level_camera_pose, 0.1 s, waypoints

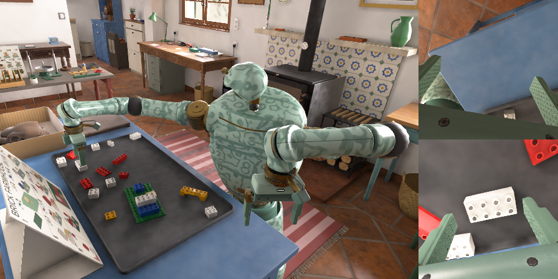R -510 614 980, 0 100 0, 61 0 -79, 82. L 172 481 516, -1 100 -1, -100 -1 -9, 110. Base. Camera 664, 2 46 89, 100 -4 0
R373653495500600500561500421082 L543620379499600499400499491110 B500500500

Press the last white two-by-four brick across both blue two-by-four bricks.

R373654495499600500561500421082 L543620379499600499400499492110 B500499500
